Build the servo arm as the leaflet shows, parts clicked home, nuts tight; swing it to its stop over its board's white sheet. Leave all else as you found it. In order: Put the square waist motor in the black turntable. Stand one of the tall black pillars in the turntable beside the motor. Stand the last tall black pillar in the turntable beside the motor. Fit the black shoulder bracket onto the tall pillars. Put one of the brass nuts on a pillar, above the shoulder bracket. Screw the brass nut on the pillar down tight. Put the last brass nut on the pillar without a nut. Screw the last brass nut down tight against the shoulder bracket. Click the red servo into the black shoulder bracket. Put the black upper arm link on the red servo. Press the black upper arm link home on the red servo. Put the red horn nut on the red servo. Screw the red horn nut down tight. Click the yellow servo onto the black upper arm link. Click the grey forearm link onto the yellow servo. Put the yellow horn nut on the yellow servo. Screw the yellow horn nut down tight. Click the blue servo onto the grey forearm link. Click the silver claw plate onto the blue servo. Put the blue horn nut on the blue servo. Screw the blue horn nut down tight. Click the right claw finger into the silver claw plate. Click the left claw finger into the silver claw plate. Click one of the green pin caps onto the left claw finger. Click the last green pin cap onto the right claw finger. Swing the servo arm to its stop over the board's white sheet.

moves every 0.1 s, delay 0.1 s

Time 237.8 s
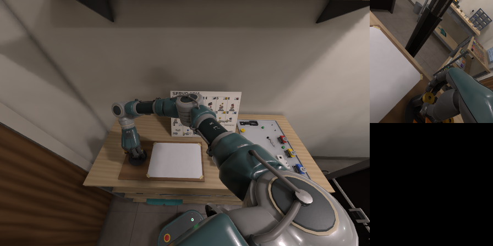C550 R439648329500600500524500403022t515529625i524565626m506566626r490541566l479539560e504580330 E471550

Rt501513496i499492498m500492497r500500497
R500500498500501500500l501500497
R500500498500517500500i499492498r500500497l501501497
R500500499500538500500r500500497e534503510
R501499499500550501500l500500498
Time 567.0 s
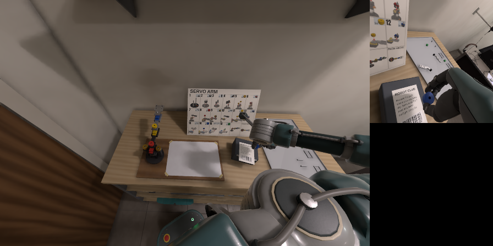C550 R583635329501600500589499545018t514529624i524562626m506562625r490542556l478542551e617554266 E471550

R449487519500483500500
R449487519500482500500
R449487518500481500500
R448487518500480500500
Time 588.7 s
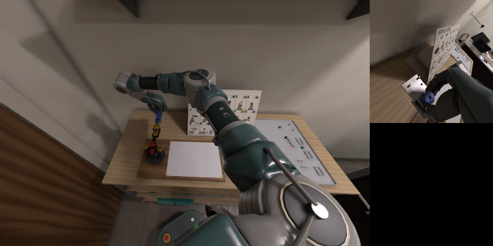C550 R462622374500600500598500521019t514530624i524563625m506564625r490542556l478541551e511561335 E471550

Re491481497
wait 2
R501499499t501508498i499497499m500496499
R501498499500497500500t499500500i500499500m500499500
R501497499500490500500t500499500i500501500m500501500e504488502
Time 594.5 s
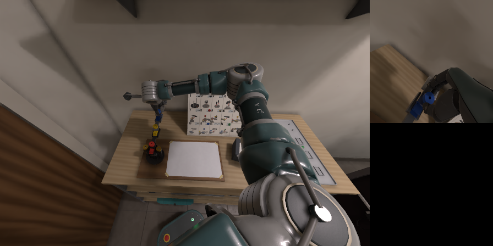C550 R461622374500600500505500600019t515529624i525562626m507564626r490543556l478542551e544557338 E471550

R499499499500554500500e451507500
R499499498500554499500
R499499498500554499500e452503494
R500500498499554499500t503515496m499493497e451491492
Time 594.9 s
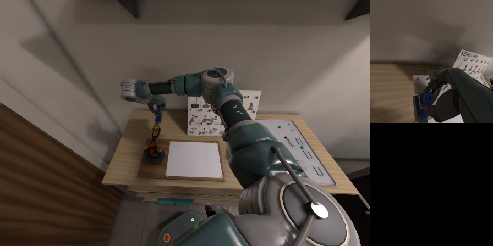C550 R462623374500600501576500565019t515529624i524562626m507563626r490543556l478542551e524561338 E471550

R499499498500544499500e460489492
R499498498500523500500
hold
hold
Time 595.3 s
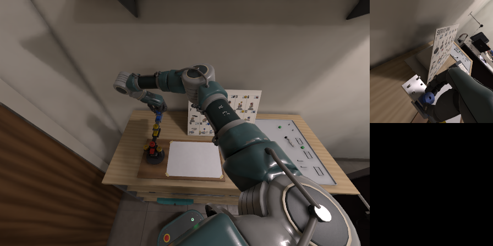C550 R462622374500600500598500521019t515529624i524562626m506564626r490543556l478542551e510558335 E471550

hold
hold
hold
R499498498
hold
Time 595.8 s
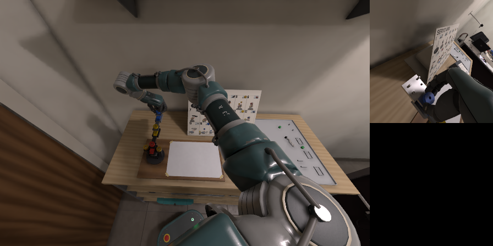C550 R462622374500600500598500521019t515529624i524562626m506564626r490543556l478542551e510558335 E471550

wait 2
R500498498500499500500t502508498i499496498m500496498
R500497498500497500500t500501500i500499500m500499500
R500497499500490500500t500499500i500501500m500501500
R501497499500481500500t500498500i500501500m500501500
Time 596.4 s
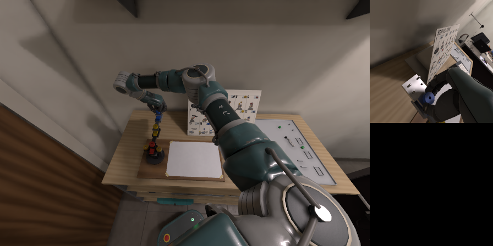C550 R462622374500600500597500525021t515528624i525563626m506564626r490543556l478542551e511557335 E471550

R501497498500468500500t500498500i500502500m500502500e519476503
R501498498500456500500t500498500i500503500m500503500
R501498498500451500500t500496500i500506500m500504500r500499502l500499501
R500500498500450500500t500497500i499505500r500498506l501497503
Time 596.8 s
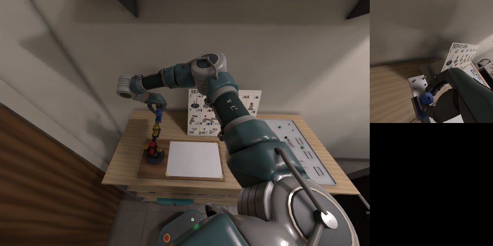C550 R462621374500600500577500564025t515526624i525565626m506566626r490543556l478542551e519549337 E471550

R500500498500449500500t500499500r500499505l500499503
R500499498500449500500i499501500r500499503l501499505
R500499498499450500500r500500502l500499504e544497497
R500499499499450501500r500500502l501499504
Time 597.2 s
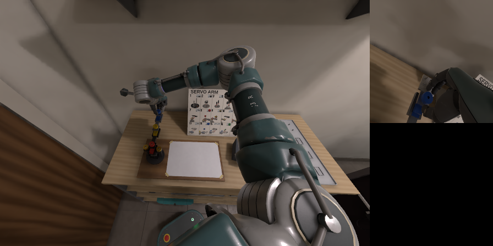C550 R462621374501600500511499599031t515524624i524570626m506569626r490541561l478540555e537547338 E471550

R500500499500452501500r500500502e538501494
R500500499500454501500r500500502
R499499499500459501500r500500502l500500501
R500499500500465501500r500500502l500500501
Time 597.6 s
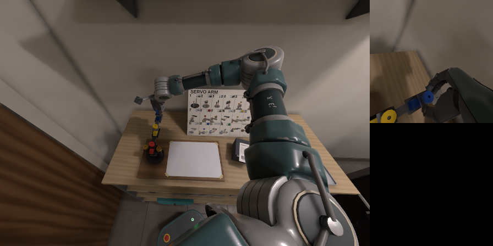C550 R462621374501600500441500581030t515524624i523570626m506569626r490541564l479539559e552547336 E471550

R500499501500468501500
R500499501500469501500r500499501
R500500500500468500500
R500501499500466499500
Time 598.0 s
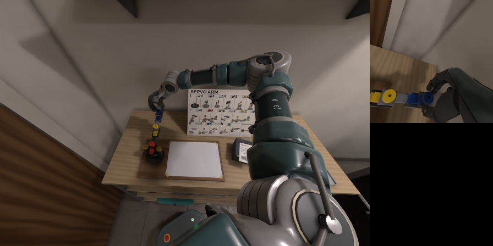C550 R462621374500600501409500542030t515524624i523570626m506569626r490541565l478539560e556549335 E471550

R498500498500462500500
R498500498499457500500e480533504
R499501498500453500500
R500502498500451500500
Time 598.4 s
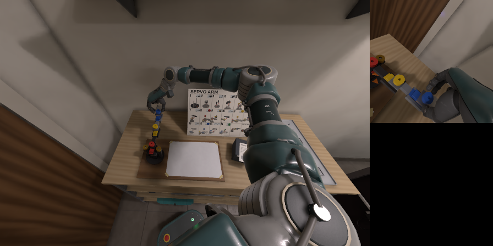C550 R461621374501600500403501477030t515524624i523570626m506569626r490540566l478539560e548563337 E471550

R499500498500459500500
R499500498500479500500
R500499498500494499500
hold
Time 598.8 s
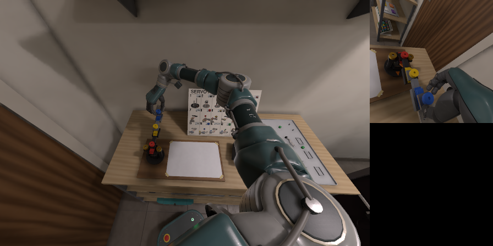C550 R462622374499600500423500436030t515524624i523570626m506569626r490540566l478539560e538566338 E471550

hold
Rt500505500i500494500m500494500
hold
Rt500505500i500493499m500494499
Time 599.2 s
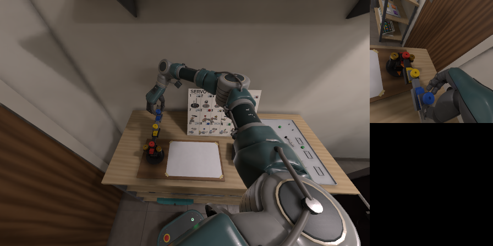C550 R462621374500600500423500436029t515525624i523569626m506568626r490540566l478539560e537566338 E471550

Rt499500500
Rt500505499m500497499
Rt501510497i499496499m500496498r500500497l500500498
Rt501514496i499494498m500494497l501500497
Rr500500497
R500499499500510500500i499493498m500493498r500500497l501501497e509497499
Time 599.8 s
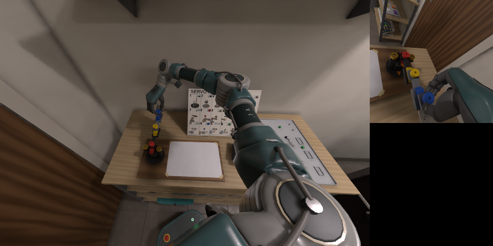C550 R462622374500600500423500436020t515529624i524564625m506563625r490540564l478539558e537566338 E471550

R501500499501531500500t501513497
R502499498501545500500i499493498r500500497l500500498e544491495
R502499498501546501500t502514496i499492498r500501497l500500498
R500500499500543501500t502513496l500500498
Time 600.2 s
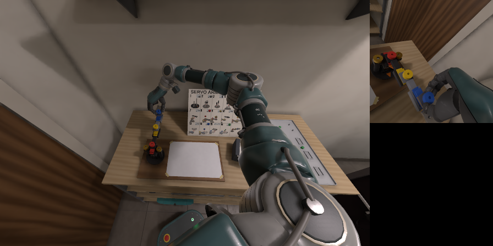C550 R462622374501600500405501470019t515530624i524564625m507563626r490540561l479540555e549563337 E471550

R500500499500539500500r500501497l500501498
R500500498501536500500r500501498l500501498e510478497
R500500498501534500500
R500500497500533500500
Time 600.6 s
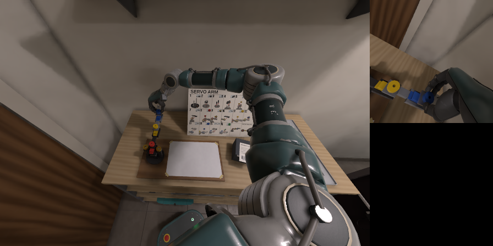C550 R462622374501600501406501535019t515530624i524564625m507563626r490541557l478541552e557554335 E471550

R500500498500534500500r500501499l500501499
R499500498500535500500
R499500498500540500500
R499500498500546500500
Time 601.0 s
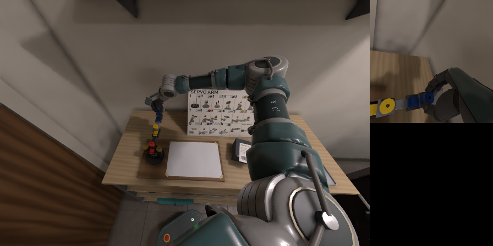C550 R462622374500600500431500572019t515530624i524564625m507563626r490542556l478542551e556552335 E471550

R499500498501551500500
R499500498501553499500e456503507
R499500499500554499500
R499499499500554499500e452504502
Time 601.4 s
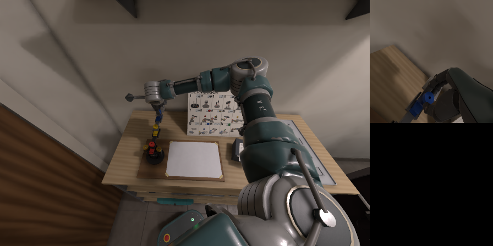C550 R462622374500600501497499600019t515530624i524563625m507563626r490542556l478542551e543553338 E471550

R499499498500554500500t503514496r499501500
R499499498500554500500
R499500499499554499500e455512494
R499500498499554499500
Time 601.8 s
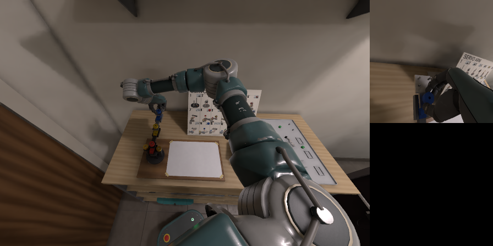C550 R462621374499600501570500571019t515529624i524563625m507563625r490543556l478542551e523556338 E471550

R499499498500542500500
R500500498500520500500
R500499498
hold
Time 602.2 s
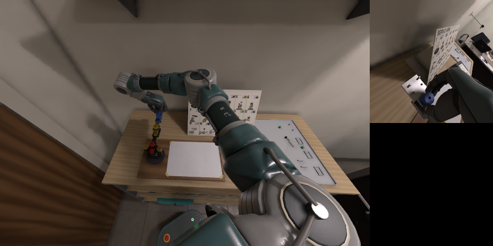C550 R462622374500600501598499521019t515529624i524563625m507563625r489543556l478542551e511561335 E471550

Re491480497
hold
hold
hold
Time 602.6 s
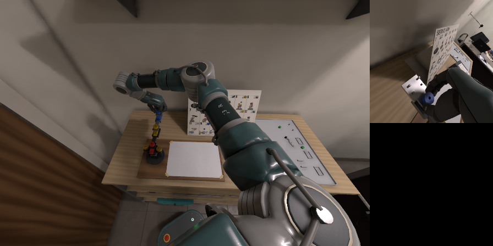C550 R462622374501600501598499521019t515529624i524563625m507563625r489543556l478542551e509555335 E471550

Rt502507498i499496499m500497499
R500498498500497500500t500501500i500500501m500499500
R500497498500490500500t500499500i500501500m500501500
R500497498500481500500t500499500i500502500m500502500
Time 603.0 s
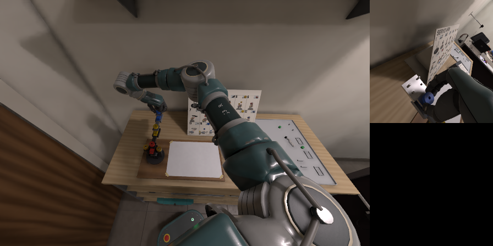C550 R462622374500600500597500523020t515528624i524564626m507563626r489543556l478542551e510555335 E471550

R501497499500467500500t500498500i500502499m500503500
R501498499500455500500t500497500i500503500m500503500
R501499498500450500500t500497500i500503500m500504500e537484504
R500500497499449500500m500502500
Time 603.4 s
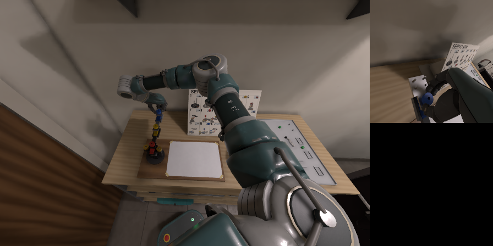C550 R462621374500600500576499565025t515526624i524566625m507566626r489543556l478542551e520551337 E471550

R500499498499449500500i500502500m500502500r500500501l500500501
R500499498500449500500r500498503l501498503e546495499
R500499499500448501500r500499503l501497504
R500499498500449501500r500498506l500499504e542500495
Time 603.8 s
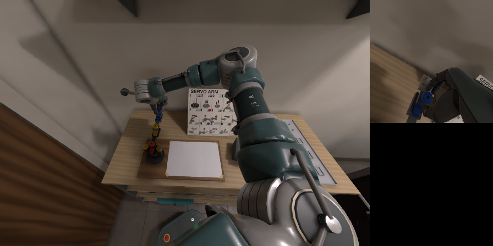C550 R462621374501600500499500600030t515524624i524569626m507569626r490542558l478541553e543546337 E471550

R501500499500451500500l500500502
R500500499499452500500m500500499r500500504l500500502e527498494
R500500500499458501500r500500502l501500502
R499498500500465502500r500500502e511500497
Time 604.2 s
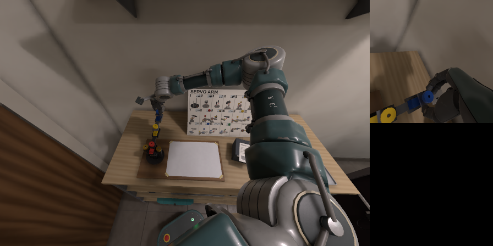C550 R462621374502600500438501579031t515524624i524569626m507569626r490541563l478540556e553546335 E471550

R500499501500470501500r500500502l501500502
R499498501500471501500r500500502
R499500500500470500500
R500501499500467500500l500500501
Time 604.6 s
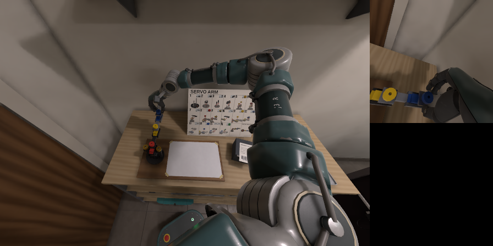C550 R462621374501600501408500540030t515524624i524569626m507569625r490541565l479540558e556548335 E471550

R500501498500462500500
R499501498500456500500
R499501499499452500500e464529507
R499501499499449500500
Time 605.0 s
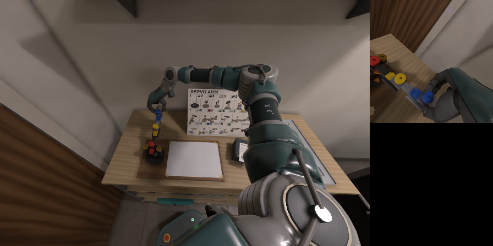C550 R462621374501600501401501484030t515524624i524569626m507569625r490541566l478540559e551559336 E471550

R499501497500462500500
R499499497500482500500
hold
hold
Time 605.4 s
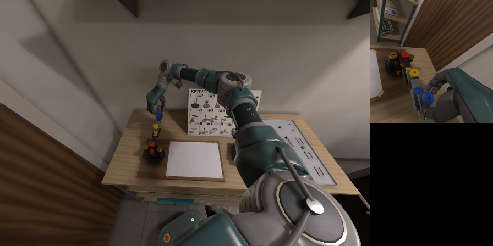C550 R462622374500600500423499436030t515524624i524569626m507569625r490541566l478540559e538565338 E471550

hold
hold
hold
R499500499
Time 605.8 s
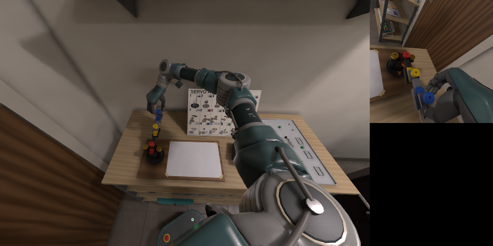C550 R462622374500600499423499436030t515524624i524569626m507569625r490541566l478540559e537565338 E471550

hold
R500500498
R500500498
hold
Rt500503500i500495499m500497500
Rt500509500i500494499m500492500
